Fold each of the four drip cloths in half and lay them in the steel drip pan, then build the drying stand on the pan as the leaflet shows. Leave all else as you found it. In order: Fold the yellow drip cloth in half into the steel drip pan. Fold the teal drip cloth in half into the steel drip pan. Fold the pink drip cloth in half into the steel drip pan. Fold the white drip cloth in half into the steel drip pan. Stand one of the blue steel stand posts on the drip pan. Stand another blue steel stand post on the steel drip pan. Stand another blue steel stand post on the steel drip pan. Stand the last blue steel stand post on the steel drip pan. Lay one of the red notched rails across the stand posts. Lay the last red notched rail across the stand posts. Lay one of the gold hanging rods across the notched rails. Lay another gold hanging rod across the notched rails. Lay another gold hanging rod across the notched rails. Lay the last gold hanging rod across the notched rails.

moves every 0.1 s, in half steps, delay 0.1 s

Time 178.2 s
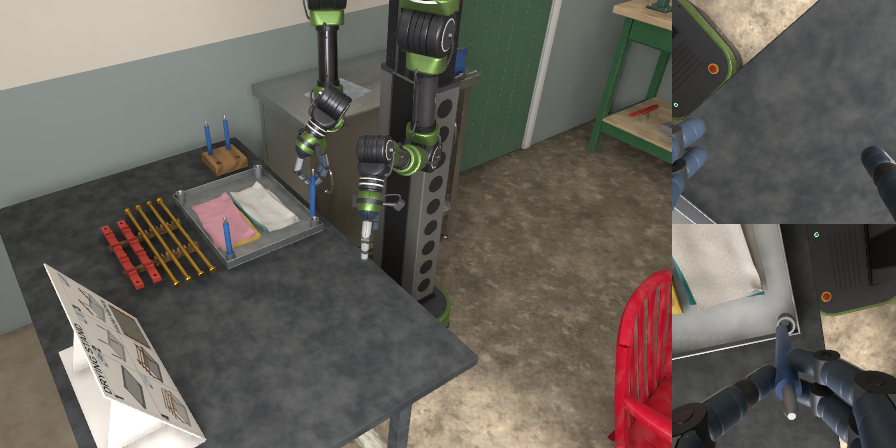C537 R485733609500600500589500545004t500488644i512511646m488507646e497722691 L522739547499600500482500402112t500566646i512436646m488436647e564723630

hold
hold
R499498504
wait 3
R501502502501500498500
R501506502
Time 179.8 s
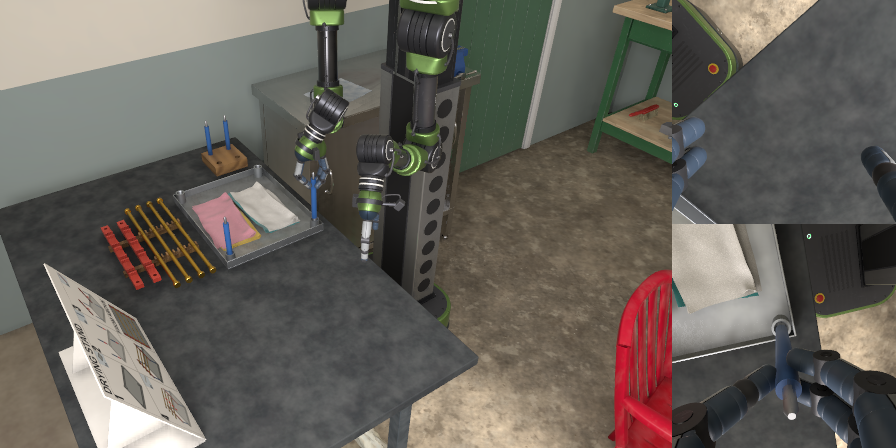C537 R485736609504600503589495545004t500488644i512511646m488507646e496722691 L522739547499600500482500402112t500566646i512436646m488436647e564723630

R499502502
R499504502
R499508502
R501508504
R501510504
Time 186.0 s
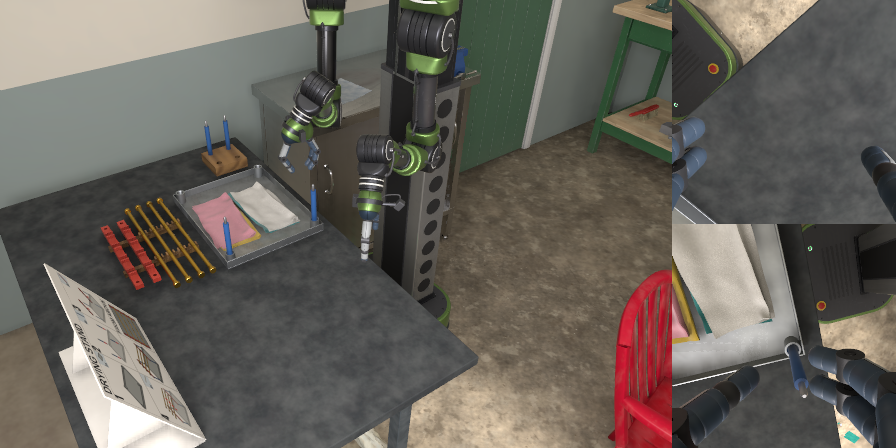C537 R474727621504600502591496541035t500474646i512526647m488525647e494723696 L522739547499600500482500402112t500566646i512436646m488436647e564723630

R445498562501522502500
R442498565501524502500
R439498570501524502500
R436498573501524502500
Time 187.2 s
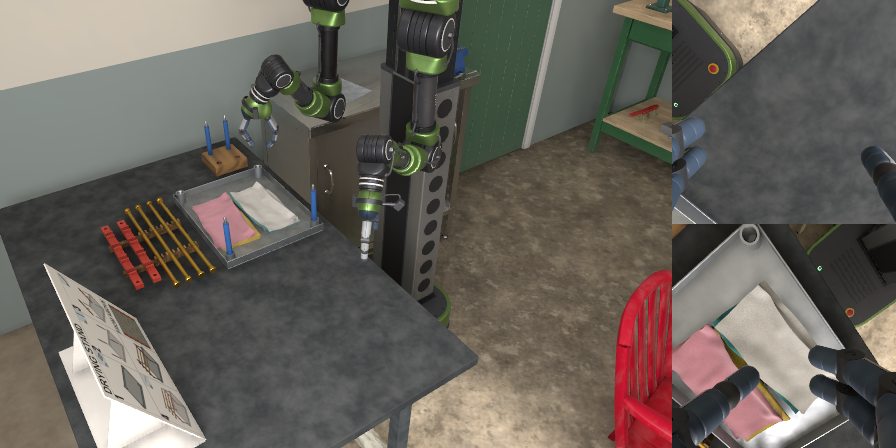C537 R441726656503600501600497499035t500474646i512526647m488525646e495724711 L522739548499600500482500402112t500566646i512436646m488436647e564723630

R424498584501526502500
R426500582501528504500
R428500581501528504500
R428498581501526504500
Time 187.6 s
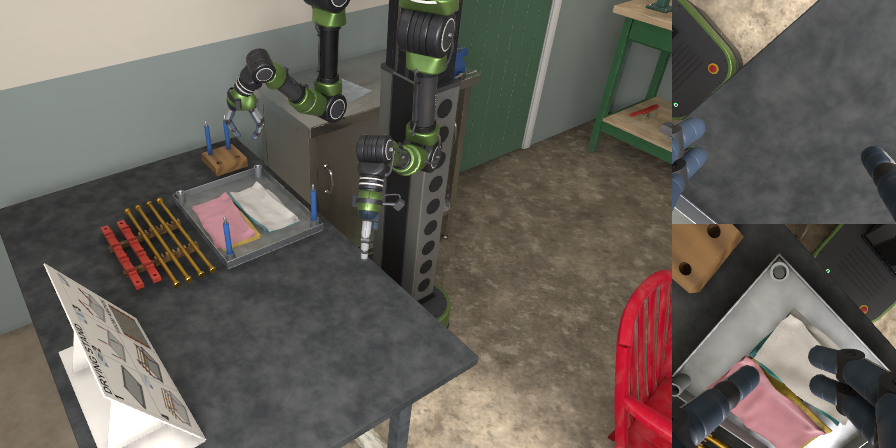C537 R428726669502600500599498484035t500474646i512526647m488525646e495724711 L522739548499600500482500402112t500566646i512436646m488436647e564723630

R429498579501526502500
R431498578501526502500
R432498574501526502500
R434498573501524504500
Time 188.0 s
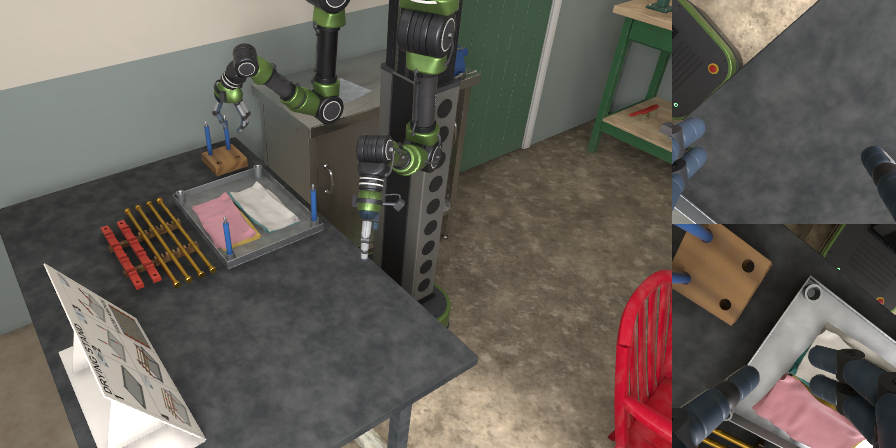C537 R415726683502600500595498467035t500474646i512526647m488525647e491724709 L521739548499600500482500402112t500566646i512436646m488436647e564723630

R437498570501524504500
R440500567501522504500
R443500562501518502500
R446500559501514502500
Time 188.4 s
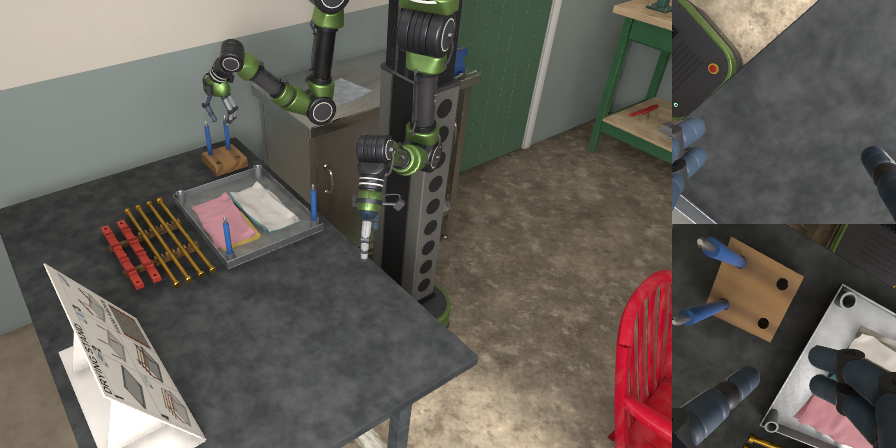C537 R405726694500600500590499456035t500474646i512526647m488525646e485723708 L522738548499600500482500402112t500566646i512436646m488436647e564723630

R451502556501510502500
R455504553502508501500
R459506547
R462506542500504500500
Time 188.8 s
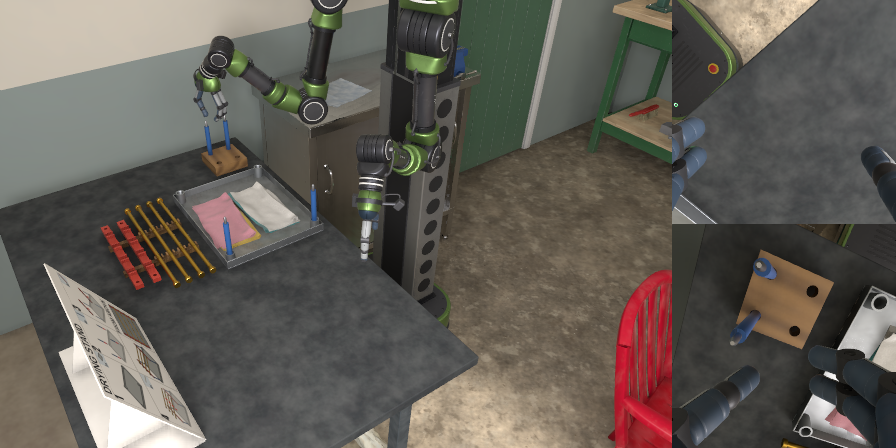C537 R397727702500600500587500451035t500474646i512526647m488525646e479723708 L521738548499600500482500402112t500566646i512436646m488436647e564723630

R467506539500504500500
R472504533
R483504521
hold
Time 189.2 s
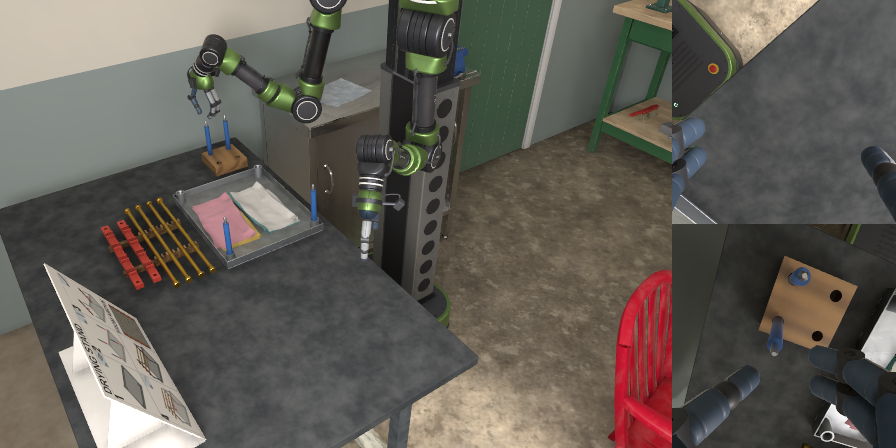C537 R391728708501600500586499449035t500474646i512526647m488525646e476722709 L521738548499600500482500402112t500566646i512436646m488436647e564723630

hold
R501498502
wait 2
R500508500
R498516501
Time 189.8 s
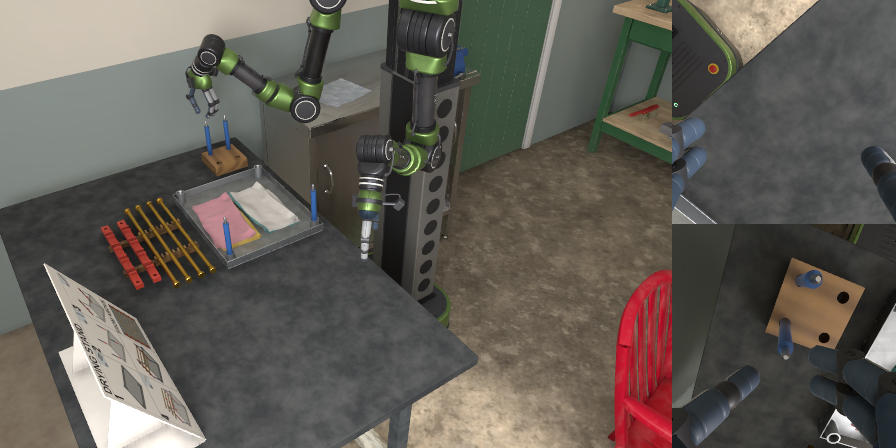C537 R391728709500600500586500450035t500474646i512526647m488525646e476722709 L521738548499600500482500402112t500566646i512436646m488436647e564723630

R498526501
R498532501
R500536500501500502500
R500540500
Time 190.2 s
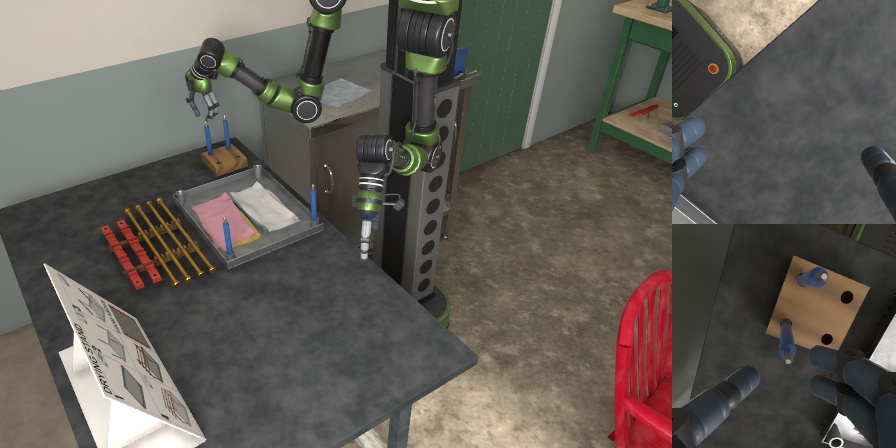C537 R390733709500600500586500450035t500474646i512526647m488525646e478722709 L521738548499600500482500402112t500566646i512436646m488436647e564723630

R502542501
R502542501
R502540501
R502538499
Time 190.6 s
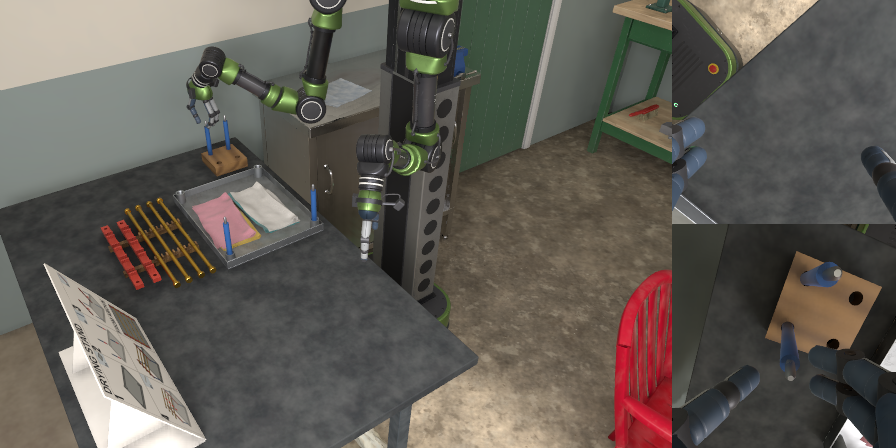C537 R390740709500600500586500450035t500474646i512526647m488525646e482723709 L521738548499600500482500402112t500566646i512436646m488436647e564723630

R502532499
R502528499
R502518501
hold
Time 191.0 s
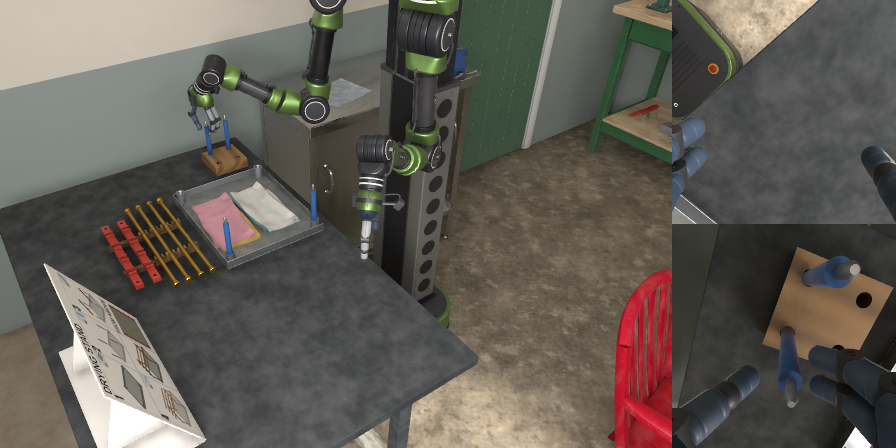C537 R390745708500600500586500450035t500474646i512526647m488525646e484723710 L521738548499600500482500402112t500566646i512436646m488436647e564723630

hold
hold
Rt500505500i500495500m500496500
Ri500494500m500495500
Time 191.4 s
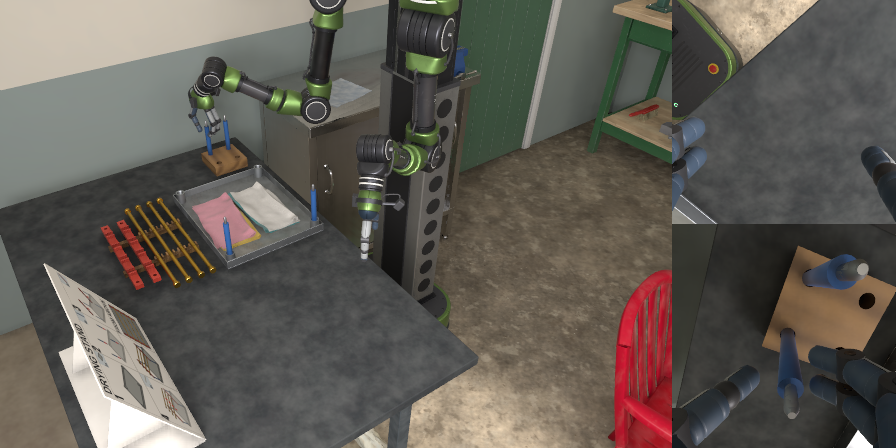C537 R390746709500600500586501450034t500474646i512525647m488525646e485723710 L521738548499600500482500402112t500566646i512436646m488436647e564723630

Rt500505500
Rt500506500i500494500m500495500
Rt500505500i500494500m500495500
Rt500506500i500494500m500495500
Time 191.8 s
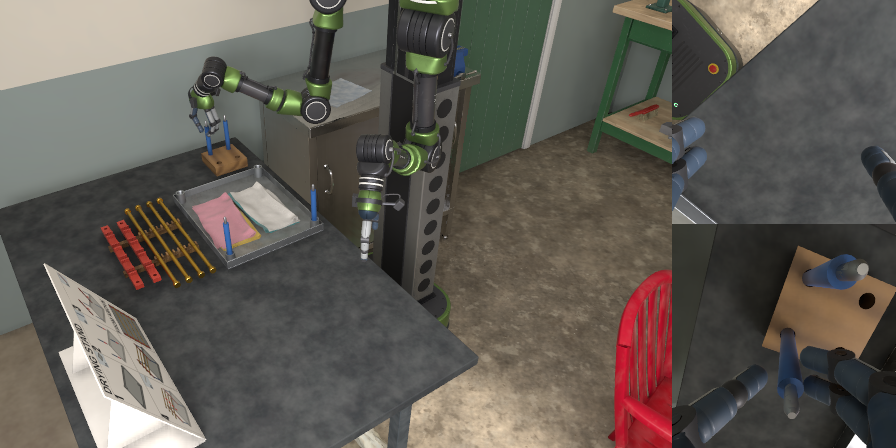C537 R390746709500600500586501450019t500482646i512517647m488518647e485723710 L521738548499600500482500402112t500566646i512436646m488436647e564723630

Rt500506500i500494500m500495500
Rt500506500i500494500m500495500
Rt500506500i500494500m500495500
Rt500501500i500498499m500495500
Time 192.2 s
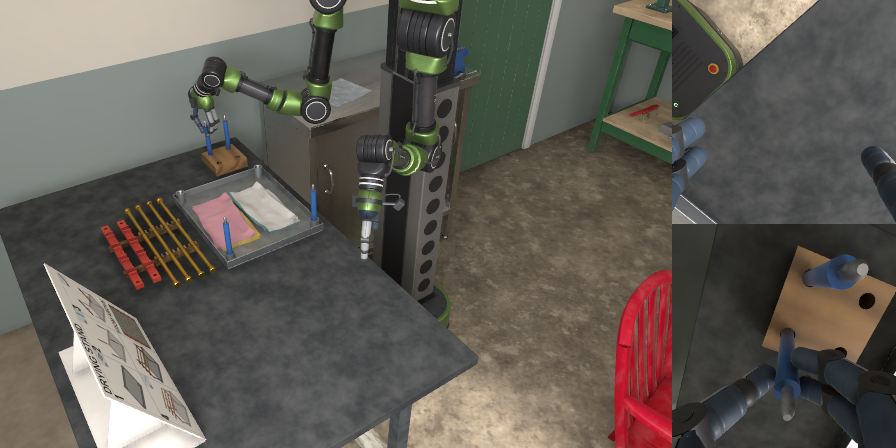C537 R390746709500600500586501450009t500487646i512513648m488514647e485723710 L521738548499600500482500402112t500566646i512436646m488436647e564723630

Rm500495500
Rm500498500
Rt500508497i500493498m500497499
Rt500513495i500490497m500495497
Rt500514495i500490497m500494497
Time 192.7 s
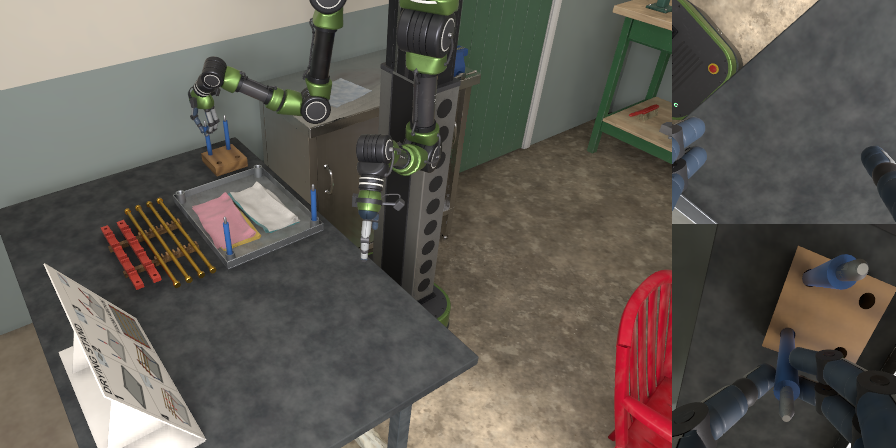C537 R390746709500600500586501450007t500488646i512512647m488511647e485723710 L521738548499600500482500402112t500566646i512436646m488436647e564723630

Rt500512495m500493497
hold
Ri500490496
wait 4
R502498499
hold
hold
R502486499
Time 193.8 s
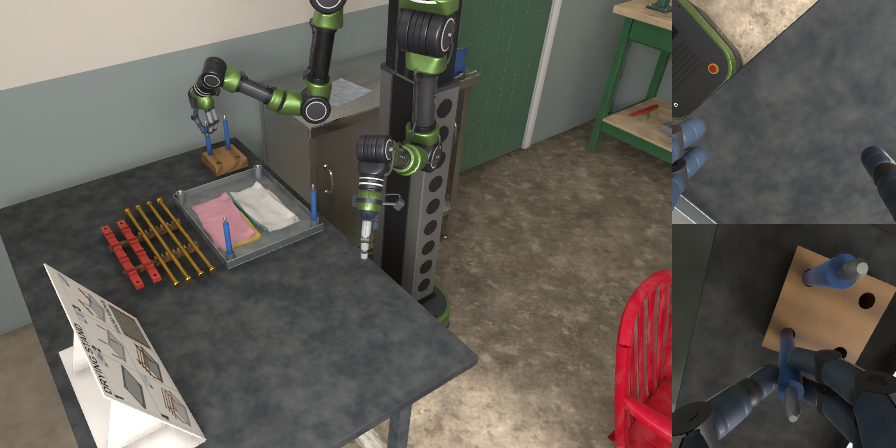C537 R390746708500600500586501450005t500490645i512512647m488511646e485723710 L521738548499600500482500402112t500566646i512436646m488436647e564723630

R502476499
R502468499
R502466499
R502466501i500489496m500491496
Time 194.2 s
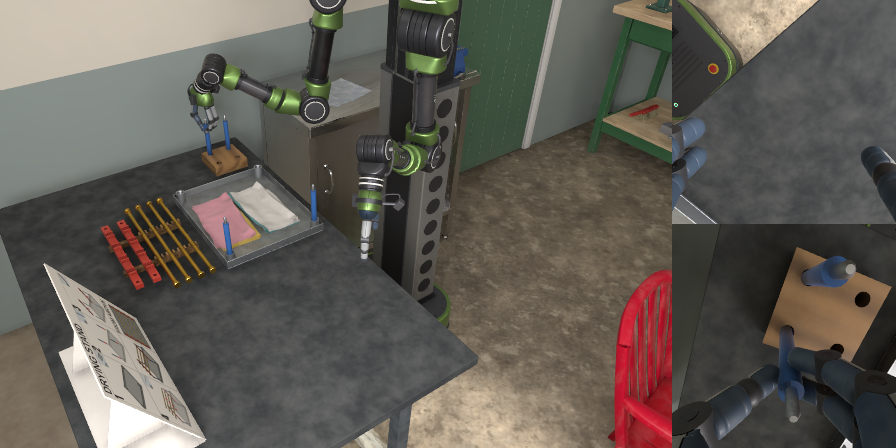C537 R390742708500600500586501450005t500490645i512512647m488511646e483723709 L521738548499600500482500402112t500566646i512436646m488436647e564723630

R502466501t500512495i500488496m500490496
R502466501t500513494i500487495m500489495
R502464499t500514493
R500462494m500489495
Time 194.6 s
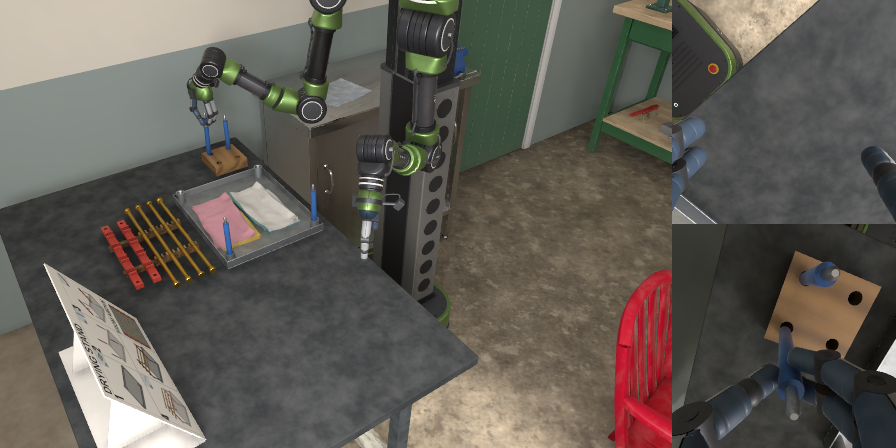C537 R390737708499600500586501450004t500490645i512511647m488511646e481723709 L521738548499600500482500402112t500566646i512436646m488436647e564723630

R498460486
R496460478
R494466471500496500500
R493476460500492500500
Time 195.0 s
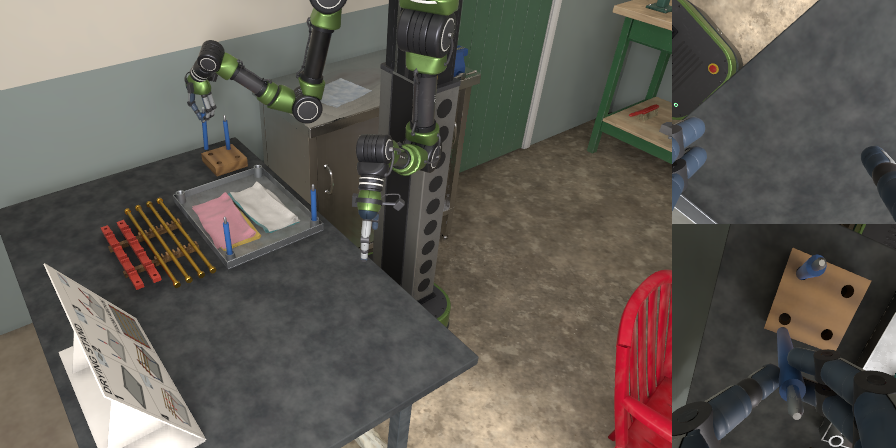C537 R389731705499600500587501450004t500490645i512511647m488511646e476722708 L521738548499600500482500402112t500566646i512436646m488436647e564723630

R489488449500488500500
R488494437500484500500
R486498429499482498500
R483498420498480501500
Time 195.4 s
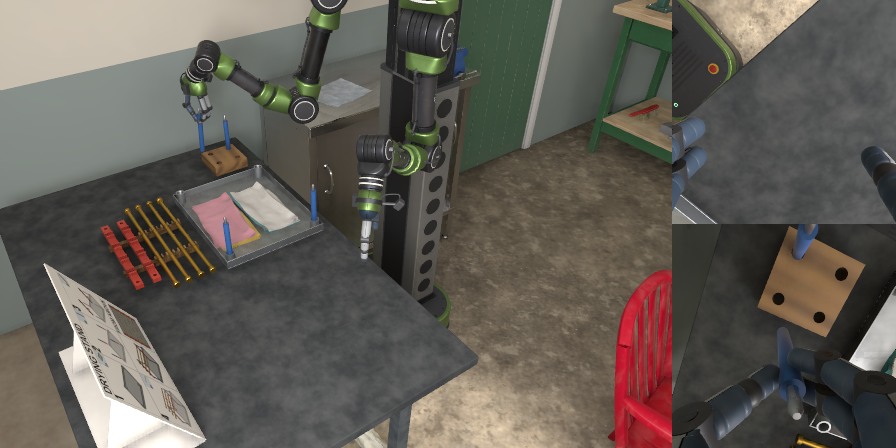C537 R387729694500600501591500458004t500490645i512511647m488511646e473721705 L521738548499600500482500402112t500566646i512436646m488436647e564723630

R481498412498480501500
R481498404498480501500
R479498398500480500500
R478498396500480500500
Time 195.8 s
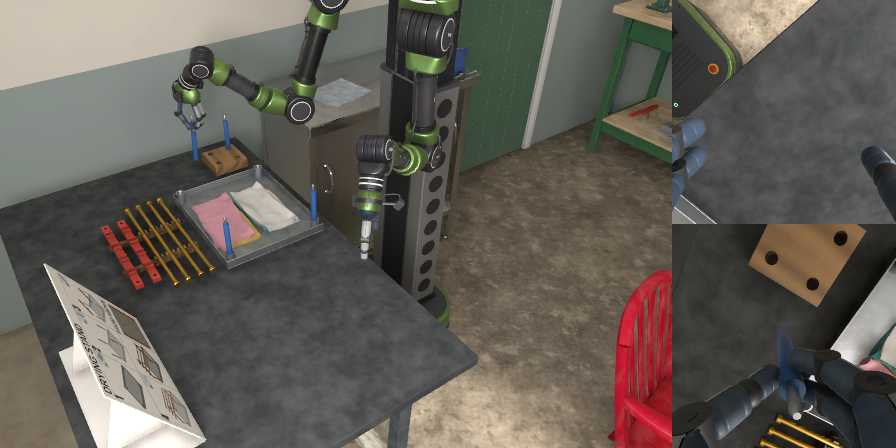C537 R384729680500600500595500468004t500490645i512511647m488511646e469720701 L521738548499600500482500402112t500566646i512436646m488436647e564723630

R478498396498480501500
R479498400498480501500
R481496406498480501500
R481496414498480501500
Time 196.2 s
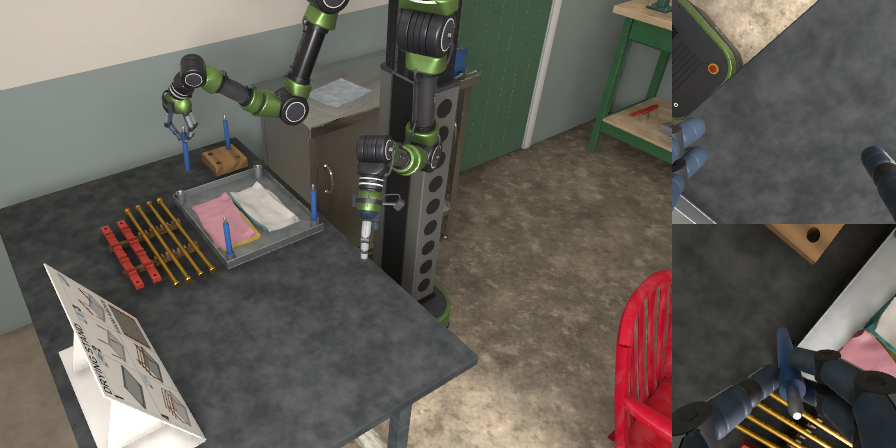C537 R380729662500600500598500480004t500490645i512511647m488511646e464717694 L521739548499600500482500402112t500566646i512436646m488436647e564723630

R484498421498482501500
R486502431
R489508439500492500500
R490516451t500513494i500486494m500489495
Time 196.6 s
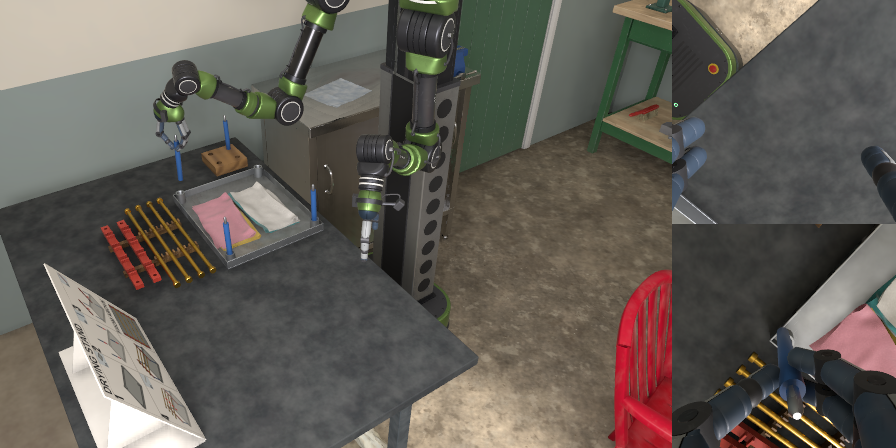C537 R377730650500600500599500487004t500490645i512511647m488511646e460714689 L521739548499600500482500402112t500566646i512436646m488436647e564723630

R491518461
R495514476
hold
hold
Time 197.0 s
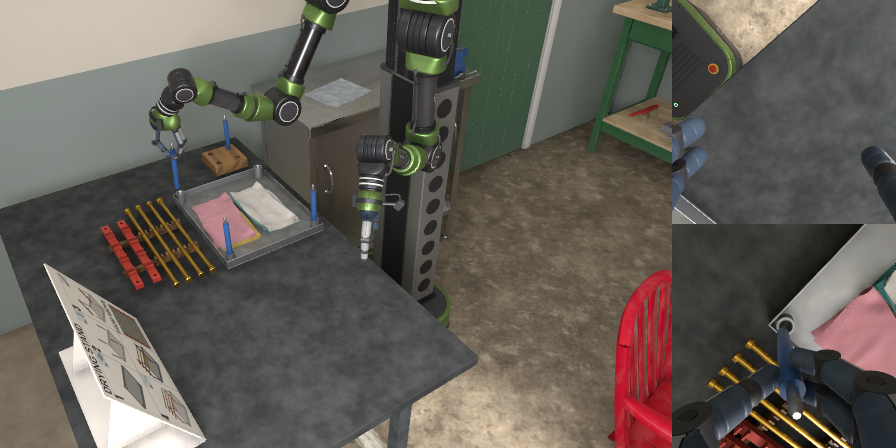C537 R376733646500600501599500488004t500490645i512511647m488510646e459713687 L521739548499600500482500402112t500566646i512436646m488436647e564723630

hold
R501502502
R501506502501500498500
R501510502503500495500
R499510502502500493500
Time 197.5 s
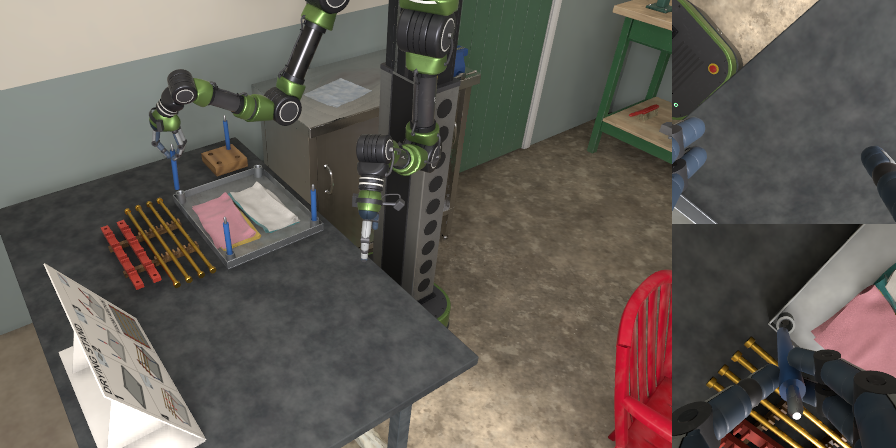C537 R376734646501600501599499487004t500490645i512511647m488510646e459713687 L522739548499600500482500402112t500566646i512436646m488436647e564723630

R499510502502500493500
R499510502503500495500
hold
hold
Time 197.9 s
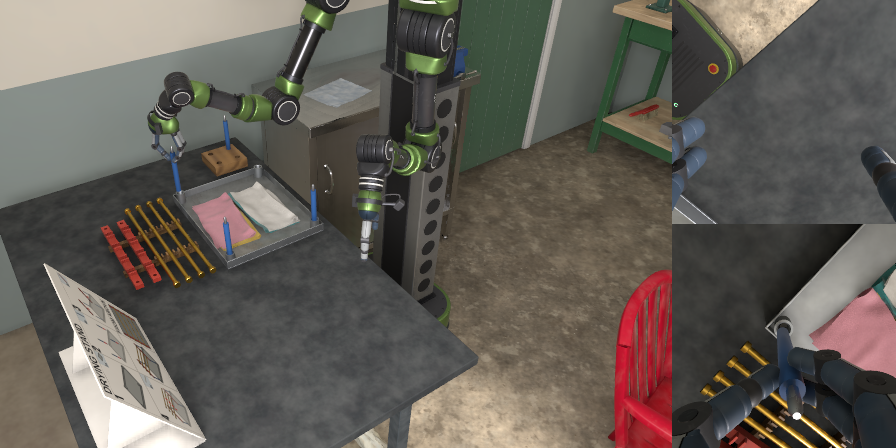C537 R376736646505600503599496487004t500490645i512511647m488510646e457712686 L521739548499600500482500402112t500566646i512436646m488436647e564723630

hold
hold
R502500501501500498500
R502504501
R502506501
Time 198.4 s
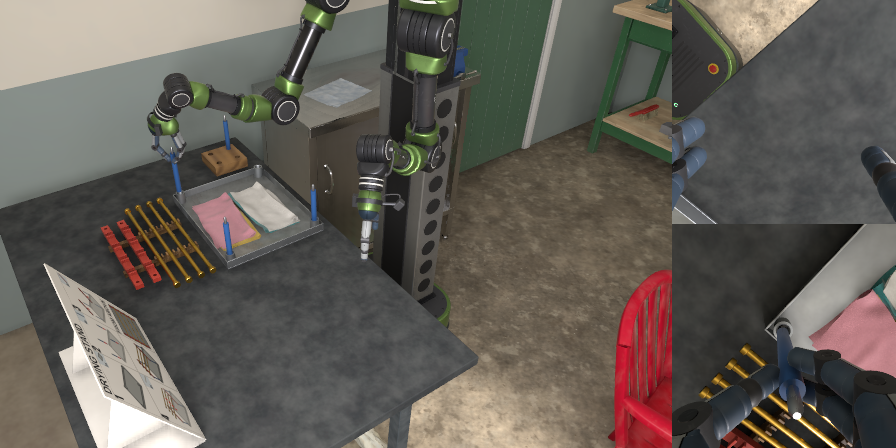C537 R376736646505600503599495487004t500490645i512511647m488510646e457712686 L522739548499600500482500402112t500566646i512436646m488436647e564723630

R501508502
R501510502
R502512501
R502514501
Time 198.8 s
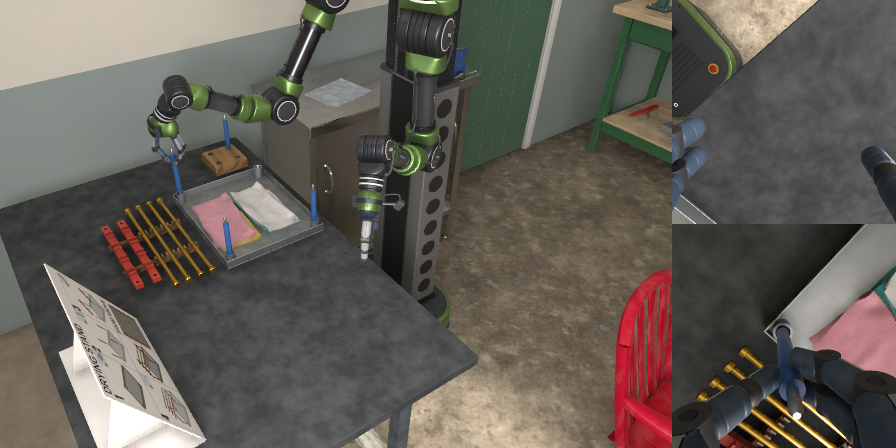C537 R376738646506600503599495487004t500490645i512511647m488510646e458712686 L522739548499600500482500402112t500566646i512436646m488436647e564723630

R502516501
R501518502
R501518502
R501518502
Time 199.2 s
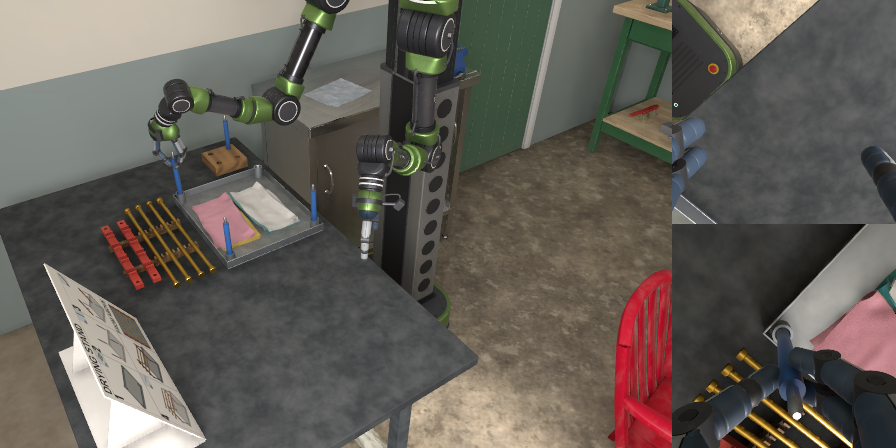C537 R376742646506600503599495487004t500490645i512511647m488510646e458713687 L522739548499600500482500402112t500566646i512436646m488436647e564723630

R502516501
hold
hold
hold
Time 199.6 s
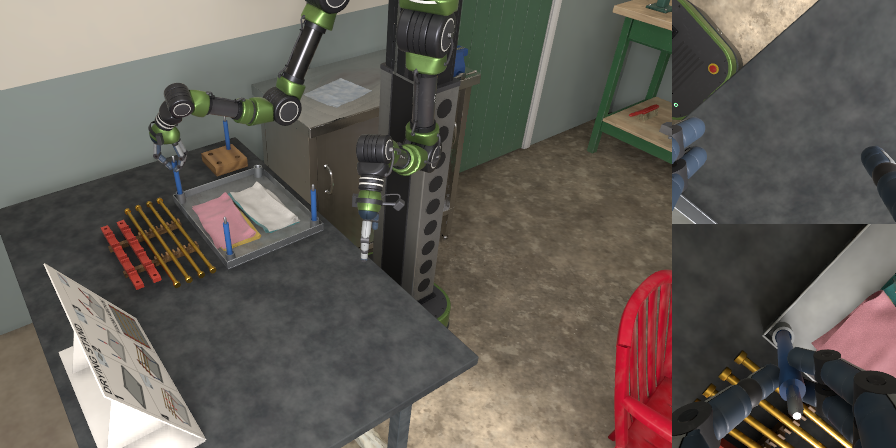C537 R376743646506600503599495487004t500490645i512511647m488510646e459713687 L522739548499600500482500402112t500566646i512436646m488436647e564723630

Rt500512495
hold
hold
R501504502
R501508502
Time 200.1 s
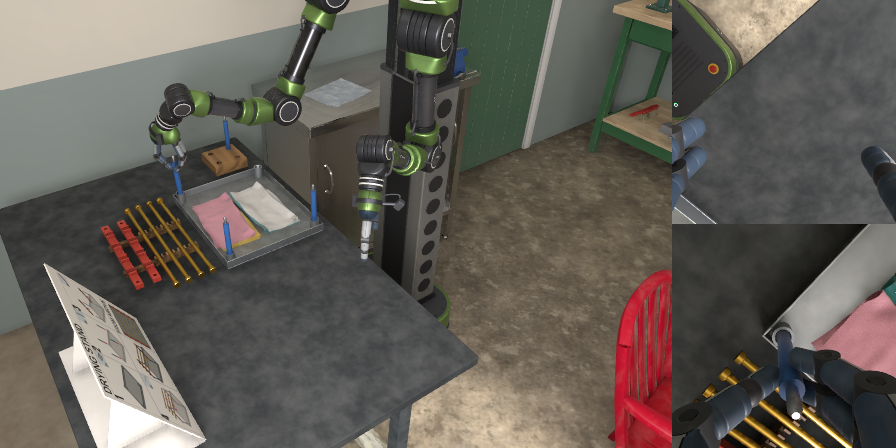C537 R376744646506600503599495487004t500490645i512511647m488510646e459713687 L522739548499600500482500402112t500566646i512436646m488436647e564723630

R502512501
R502510499
R502508499
R500508500
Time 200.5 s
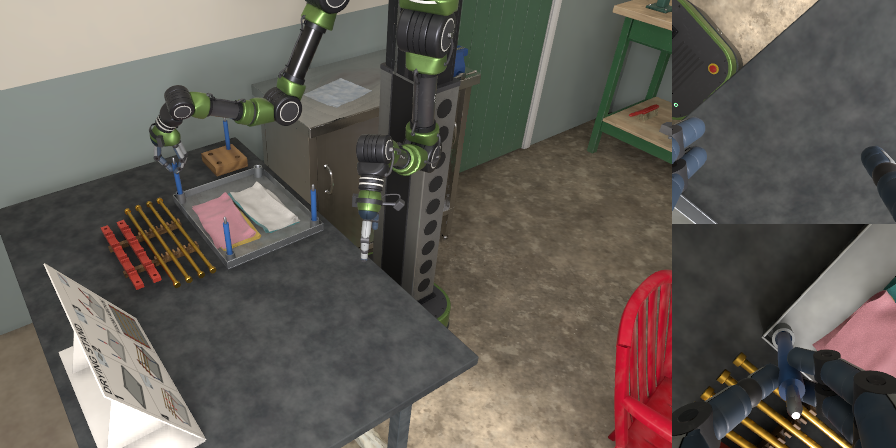C537 R376746646506600503599495487004t500490645i512511647m488510646e459714687 L521739548499600500482500402112t500566646i512436646m488436647e564723630

R501508502
R501508502
hold
hold
